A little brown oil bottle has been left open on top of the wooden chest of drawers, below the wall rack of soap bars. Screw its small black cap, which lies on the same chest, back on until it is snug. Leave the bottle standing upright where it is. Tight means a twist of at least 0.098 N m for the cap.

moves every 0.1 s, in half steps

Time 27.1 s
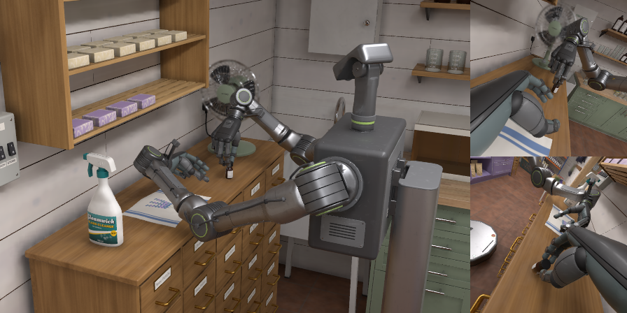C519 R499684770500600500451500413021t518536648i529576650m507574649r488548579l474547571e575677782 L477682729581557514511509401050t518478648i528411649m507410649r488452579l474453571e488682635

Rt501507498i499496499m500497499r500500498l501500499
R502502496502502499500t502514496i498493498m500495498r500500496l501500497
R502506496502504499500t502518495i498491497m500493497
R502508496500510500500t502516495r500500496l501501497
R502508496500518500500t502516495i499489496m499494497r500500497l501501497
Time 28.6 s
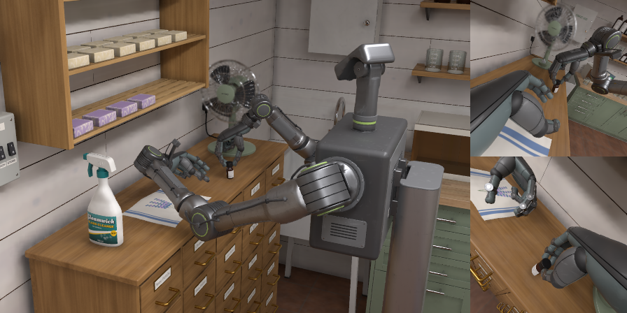C519 R500685769501600500401501514016t516539647i529575649m508571647r488550567l474550560e589684783 L478682729581557514511509401050t518478648i528411649m507410649r488452579l474453571e488682635

R499506496500574500500r500502499
R499506496500554500500
R499506496500534500500
hold
hold
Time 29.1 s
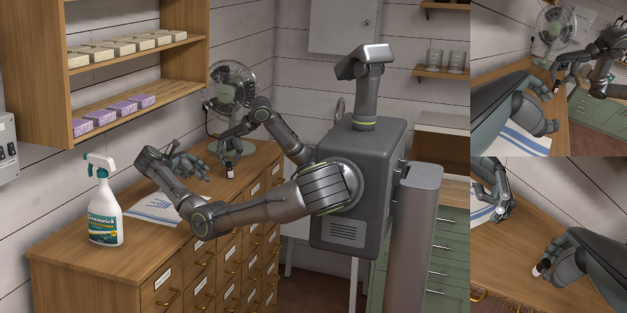C519 R499685769500600499411500545016t516539647i529575649m508571647r488551566l474550560e581690777 L477682729581557514511509401050t518478648i528411649m507410649r488452579l474453571e488682635

hold
hold
Rt507516495m499497499
R500500497t503508498i499495499m500498500
R500496497t499500500i500499500m501500500
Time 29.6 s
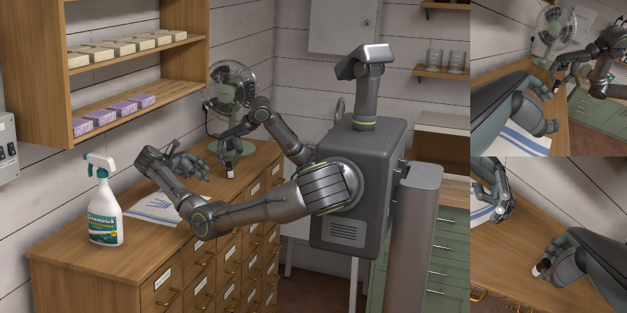C519 R499685769500600500411500545016t517539647i529575649m507571647r488551566l474550560e580690777 L478682729581557514511509401050t518478648i528411649m507410649r488452579l474453571e488682635

Rt499499500i500501500m501501500
R500496497500498500500t500499500
R500496497500486500500i500501500m500501500
R502496496500468500500t500499500i500502500m500502500
R502498496500438500500t500495500i500505500m500507500r500499501l500499501
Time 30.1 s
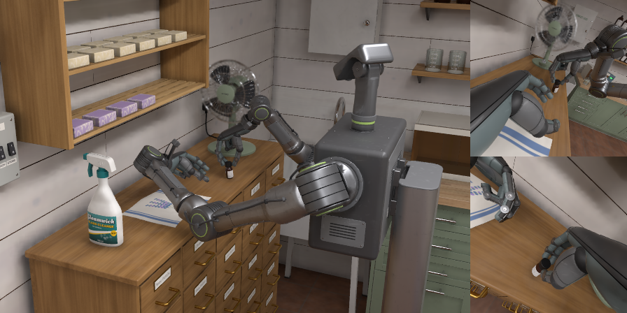C519 R499685769501600500406501535022t516536647i529578649m508573647r488551566l474550560e582688778 L477682729581557515511509401050t518478648i528411649m507410649r488452579l474453571e488682635

R503498498500412500500t501494500i499505500m499508501r500498505l501498504
R502498499500398503500i499503499r500498504l500498504
R502496499498394504500i499500500r500498508l501498507
R500496500497396502500m500501501r500499505
R499494498497396502500t501500501r500500504l501500504
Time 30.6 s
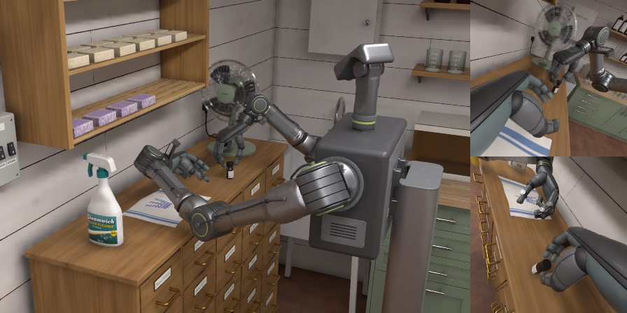C519 R499685770501600500408501462033t517531647i528581649m507581649r488548575l474546568e589680785 L478682729581557515511509401050t518478648i528411649m507410649r488452579l474453571e488682635

R499494498498400501500t501501501i500498500m500499501r500500504l501500503
R499496496498418501500t501504501i500495500m500495500
R499496496498440501500t500505500i500494500
R502498496498468501500t500506500i500494500m500495500l500500501
R503496498500486500500t500506500i500495500m500495500
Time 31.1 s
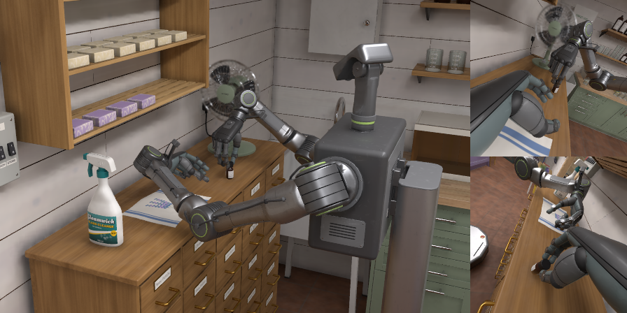C519 R499685770500600499436500423023t518535648i528576650m507575649r488548578l475546571e580678783 L477682729581557514511509401050t518478648i528411649m507410649r488452579l474453571e488682635

R503498498t501509497i499495498m500497498l500500499
R502496496t502523492i498489496m500491496r500500497l500500497
R499490496t504530488i497484494m500489494l501500497
R496482491t504525490m500491496r500500496l501501497
R489470478502500503500t504522492r500500497l501501497
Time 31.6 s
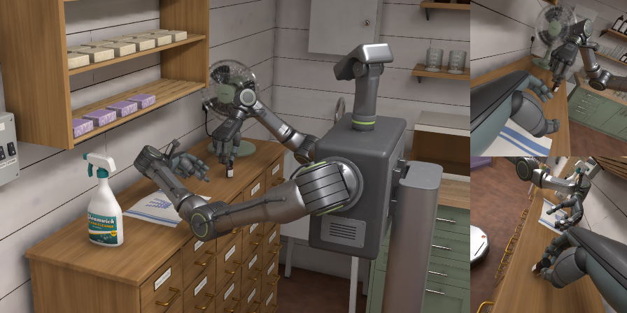C519 R499684769501600500437500422016t517540647i528576649m507571647r488548575l475547568e579678783 L477682729581557514511509401050t518478648i528411649m507410649r488452579l474453571e488682635

R481464462503498508500t503517494i498486495m499495497r500500497l501501497
R467462440505494511500m499495498r500500497l500501497
R456468423505492514500t503517494m500496498r500501497l500500497
R448476409506490515500r500501497l500500497 L498498497
R443484405506492515500 L491498501
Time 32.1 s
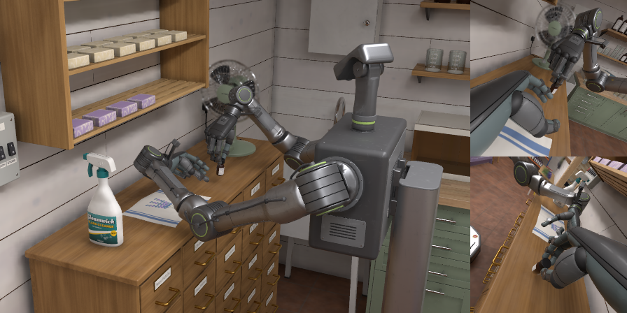C519 R490677756492600503441498419016t517539647i529576649m507570647r488549570l475548563e569679779 L477682729581557514511509401050t518478648i528411649m507410649r488452579l474453571e488682635

R445490404506492515500t504519494r500501497l500501498 L481498508
R447492410505492514500 L474500516
R454494420504494512500 L470506523
R463496433502494510500i497485495m499495498r499501498l500501499 L474512528t500497500i500502500m500502500
R473496451501496509500 L491518526t500495500i501503500m500505500
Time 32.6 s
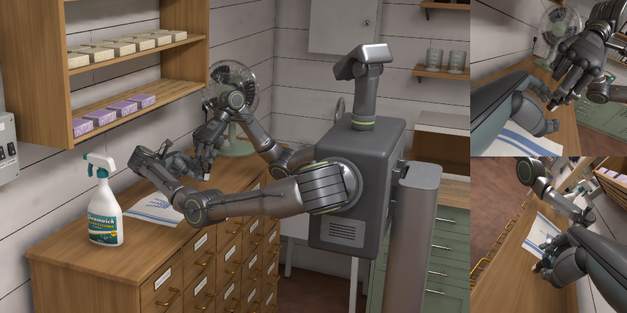C519 R479676739483598506445495417016t518539647i529576649m507570646r488550567l474549561e554686766 L471683734582556514511509401048t518477648i528412649m507411649r488452579l474453571e484673638

R484496467502498506500m500497499r499502499 L507522520500498503500
R495496482 L517518510t500489498i500505499m500504499r500500498l500500499
L517512503t500499500i500501500m500501500r500500499l501500500
R501498494 Lt500497500i500503500m500504500
Lt500497501i500506501m500507501r500500501
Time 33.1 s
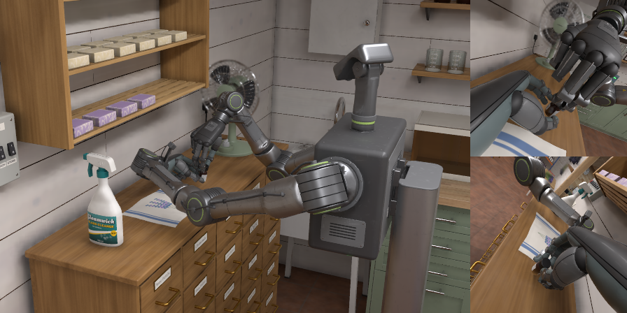C519 R477676736481598506446495416016t518539647i528576649m507570647r488552567l474550560e551687763 L473687737581557514512509401036t518470648i528417649m507417649r488452578l475453570e486673639

Lt500492500i500510500m500510500
Lt500498500i500502500m500501500
Lt501485496i499507498m500507497r500499498l500500498
Lt503472490i498512496m499512495r500500496l500500497
Lt504462484i497518494m499518492
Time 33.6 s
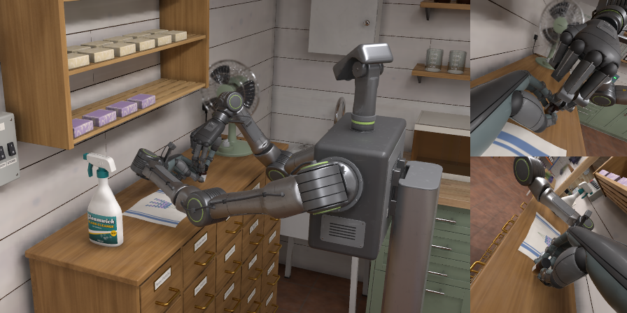C519 R477676736481598506446495416016t518539647i528576649m507570647r488552567l474550560e551687763 L473687736581557515512509401021t518463647i528424649m507424648r488452576l475453568e486673639

Lt504464485r500500496l501500497
Lt504464485i498518494m500517493r500500497l501499497
Rt503522492i497484495m500495498 Lr500500497
Rt503520493i498485495m500496498 Lm499517493r500499497l500499497
Rt503519494m500497499 Lr500499497
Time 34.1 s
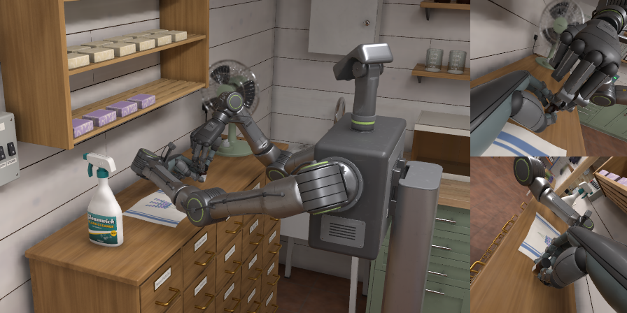C519 R477676736481598506446495416016t518539647i529576649m507570647r488552567l474550560e551687763 L473687737581557515512509401020t518463647i529425649m508425648r489452571l475452564e486673639

hold
Lr499499497l500499497
R502498496500504500500t503516495i497486496m500498499
R502498496498514501500t503514496i497487496
R502498496494530502500t503513496i497488496m500499500 Lt505464485i497517494r500498498l500499499
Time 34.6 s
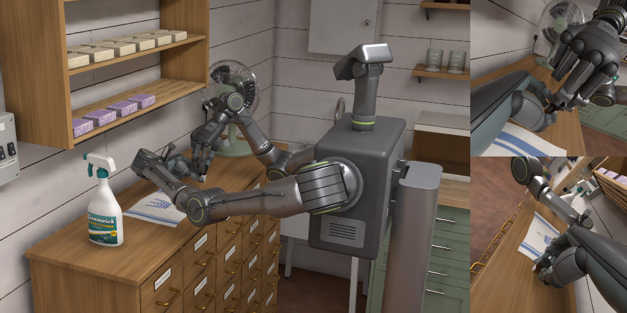C519 R477676736481598507442494419017t518539647i528576649m507570647r488552567l474550560e551687763 L473687737581557515512509401020t518463647i529425649m507425648r488451568l474451561e486673639

R502498496491548504500t503512496i498488496m500499500
R502498496486562505500t503512497m500499500
R504496495486572505500t504513496
R504498495485576506500t505515496m500497499
R502498496485578506500t506517495i498488496m500496498
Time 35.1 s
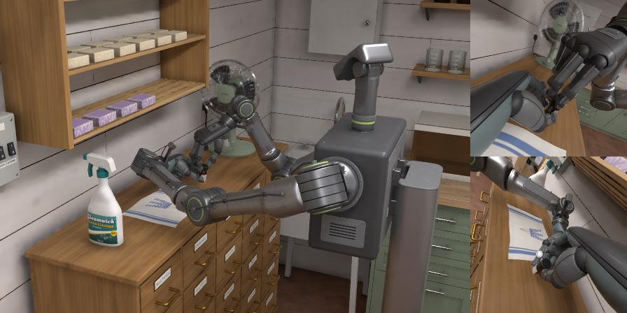C519 R477676736481598506414487451017t515538647i529575649m507571648r488552567l474550560e555693761 L473687737581557514511509401020t518463647i529425649m507425648r488449567l474450561e485672639

R502498496485578506500t508518495
R501498494486574505500t509519495i497486496m499494498 Lt505466486i497517494
R501496494491562504500
R501498494492546503500
R502498496497528502500t511518494
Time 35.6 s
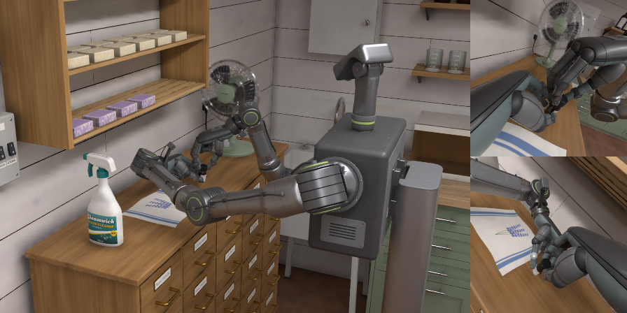C519 R477676736480598505402480501015t513539647i529574649m507570647r488552567l474550560e552700751 L473687736581557514511509401020t517462647i528425649m507424649r488449567l474450561e485672639

Rt512517495i497488496m500496499
Rt512515496m500497499
Rt513514496i497489496
Rt513513496m500498499
Ri498490497m500499499
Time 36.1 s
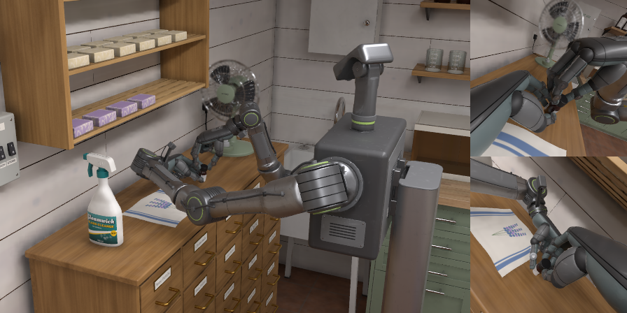C519 R477676736480598506402480504015t514539647i529574649m507570647r488552567l474550560e551701749 L473687737581557514511509401020t516462647i528425649m507424649r488449567l474450561e485672640

R501496494500498500500t511512497
R499496496502488499500t512514496i497488496 Lt507467487
R500496497504478499500t513516495i497486495m500497499 Lt505476492i498512496m500512495
R502498499506472498500 Lt502493498i499503499m500504499
R503498498506474498500t513517495 Lt500501500i500499500m500499500
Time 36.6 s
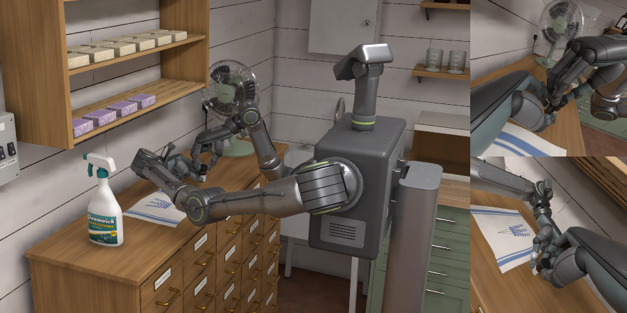C519 R477676736481598506402481491015t517539647i529575649m507568647r488552567l474550560e553700752 L473687736581557514511509401022t516463647i528424649m507423649r488449567l474450561e485672639

R502498496504482499500i497485495
R502496496502490499500t509517495m501500500 L501496494t501500500i500499500
R503496500t504517495i497485495m500499499 L495492493t501500500i500499500m500499500
R509496509t501514496i498487496m501500500 L490484492t501503500i500496500m500496500
R518498522499502498500t498508498i498490497m500503501r500500499 L482472488t502509500i500493500m500493500r500502503l500501502
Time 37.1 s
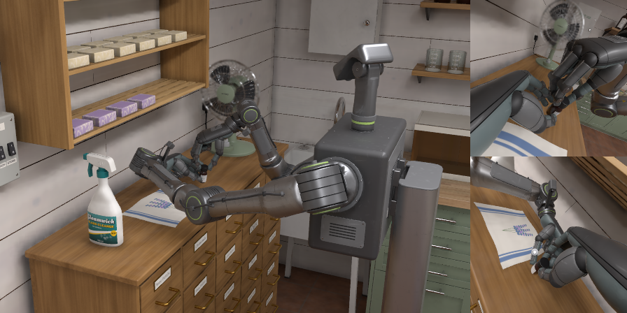C519 R478676737481598506403482485016t522538648i528576649m507567646r488552567l474550560e554698756 L471686736581557515512509401027t516466647i528421649m507420649r488449567l474450561e485671639

R528498536498506497500t498506499i499491498m500504502 L479460483t502511500i500490500m500490500r500502507l501503506
R538498551497508495500t499507498m500503501 L484448474t502511500i500490500m500491500r500500506l500502504
R544496562495510493500i499492498 L495438469i500494500r500501503l501502506
R548498569497510492500 L513438466t500503501r500500502l501501505
R551498572496510491500 L525446470r500500502l501501505
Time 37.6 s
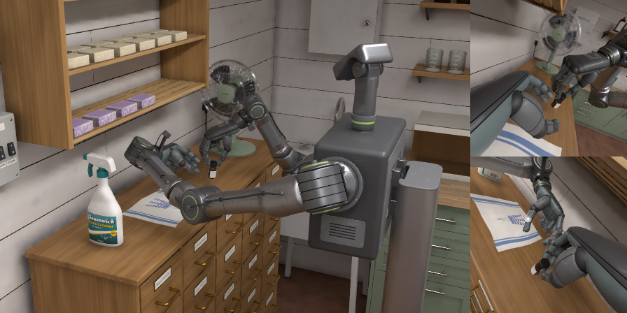C519 R485676748485599505402486490018t519537648i528575650m507570647r488551566l474550560e567692769 L469676732580558515512509401050t518478647i528411649m507410649r488451573l475453568e482670637

R552502574495512489500 L526462477r500499504l500500502
R552504574495514489500 L520476483r500500502l500500501
R549512573494518487500 L512488489r500500502l500500501
R544518567494520485500 Lr500501502
R534526552494518485500
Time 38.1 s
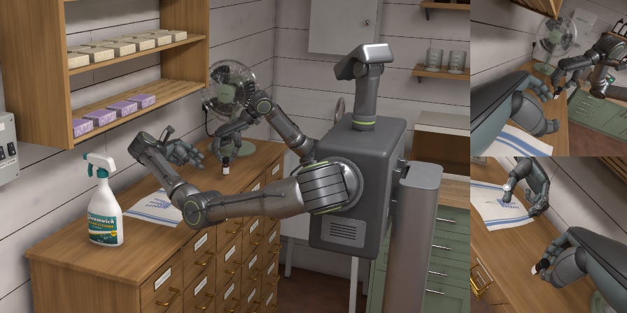C519 R497679766496600501400496503018t519537648i528575650m507570647r488551566l474550560e584683782 L473671729581557515512509401050t517478648i528411649m507410649r488451578l474454571e483674636

R524530534495516486500
R514528517
R507522507
hold
hold
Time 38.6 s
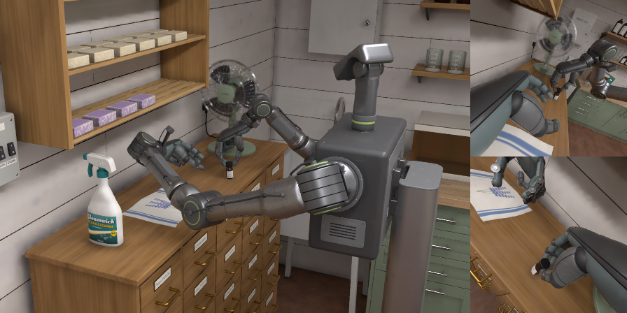C519 R499685769501600500400501509018t519537648i528575650m507570647r488551566l474550560e589684783 L473671729581557515512509401050t517478648i528411649m507410649r488452578l474454571e483674636

R502498496
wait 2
Rt501506499i499495498
Rt500502500i500498500
Rt500499500i500501500
Rm500501500
Rt501499500i500501500m500502500
Rt501499500i500501500m500502500
Rt501497500i500504500m500504500
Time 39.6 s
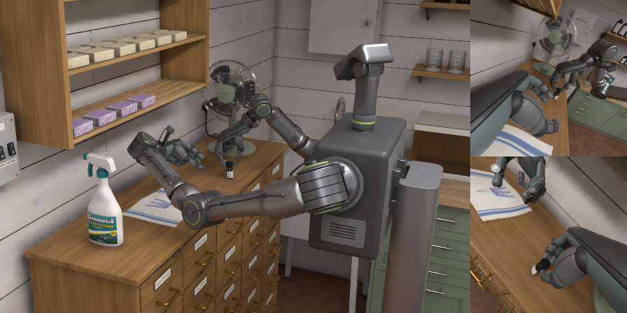C519 R499685769501600500400501509021t519535648i528577650m507572647r488551566l474550560e589684783 L473671729581557515512509401050t517478648i528411649m507410649r488452578l474454571e483674636

Rt500494500i500506500m500507501r500499502l500499502
Rt499495500i500504500m500508502r500497507l501498506
Rr500498505l500498505
Rt499500500m500503501r500497505l500500505
Rr500498504l501499505
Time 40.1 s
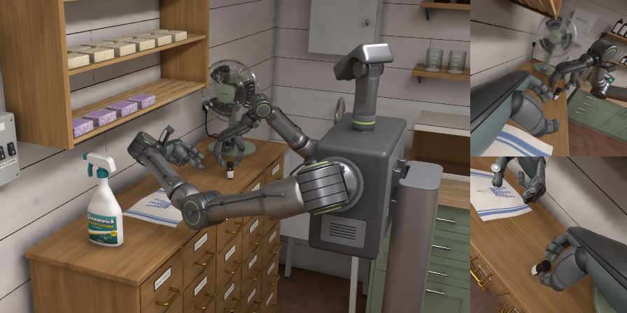C519 R499685769501600500400501509034t518529648i528582650m507581649r488548572l474548566e589684783 L473671729581557515512509401050t517478648i528411649m507410649r488452578l474454571e483674636

Rm500501500l501499505
hold
Rr500500502
hold
R502494496r500501502
R502488496
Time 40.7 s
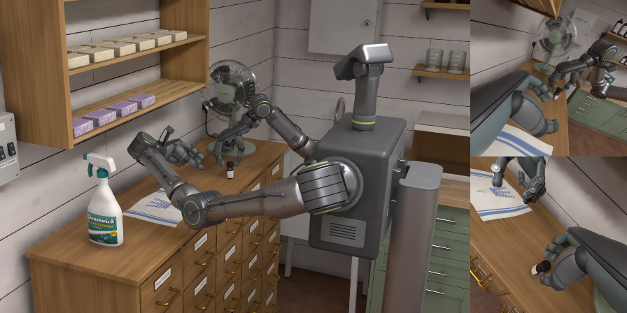C519 R499685769501600500400501509034t518530648i528582650m507581649r488547577l474547571e589684783 L473671729581557515512509401050t517478648i528411649m507410649r488452578l474454571e483674636

R502480496t500499500i500501500m500501500
R504462495502500503500t500495500i500504500m500505500
R507444493506500508500t500492500i500508500m500508500r500500501
R515428487511500516500
R523424481516500523500
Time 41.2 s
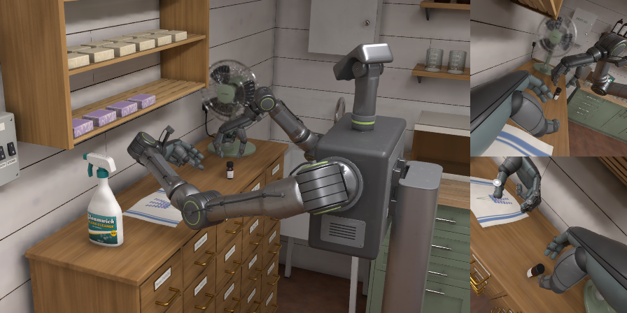C519 R500675769495600504401494509049t518523648i528589650m508589649r488547579l474547571e589678786 L472671729581557515512509401050t517478648i528411649m507410649r488452578l474454571e483674636

R533426474518500526500
R540436470520500528500
R543450467518500526500
R543464467516500523500
R534478471511498516500
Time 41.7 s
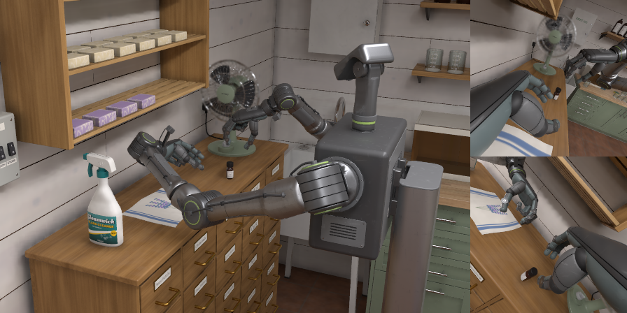C519 R508663764476595518404474507050t518522648i528590650m508590649r488547579l474547571e602667792 L473671729581557515512509401050t517478648i528411649m507410649r488452578l474454571e483674636

R524488478507498510500
R512494486
R507496493501500502500
hold
hold
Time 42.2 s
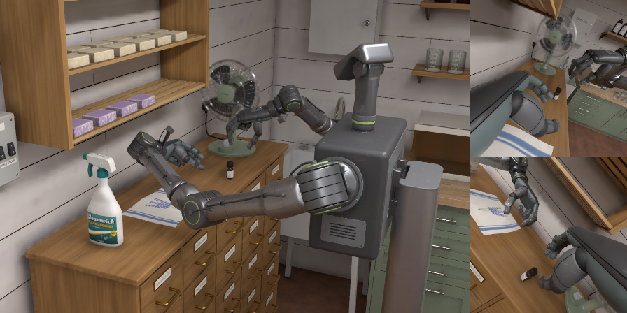C519 R509662762473594520404471506050t518522648i528590650m508590649r488547579l474547571e607665793 L472671729581557515512509401050t517478648i528411649m507410649r488452578l474454571e483673636

hold
hold
hold
hold
hold
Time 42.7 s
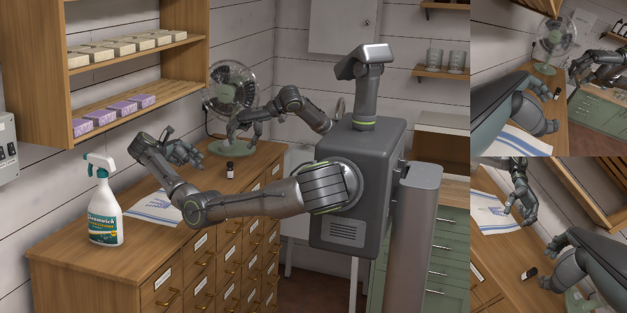C519 R510662762473594520404471506050t518522648i528590650m508590649r488547579l474547571e607665793 L473671729581557515512509401050t517478648i528411649m507410649r488452578l474454571e483674636

hold
hold
hold
hold
hold
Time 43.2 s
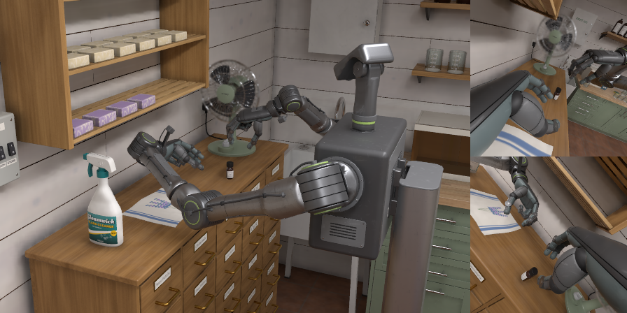C519 R510662762473594520404471506050t518522648i528590650m508590649r488547579l474547571e607665793 L473671729581557515512509401050t517478648i528411649m507410649r488452578l474454571e483674636

done
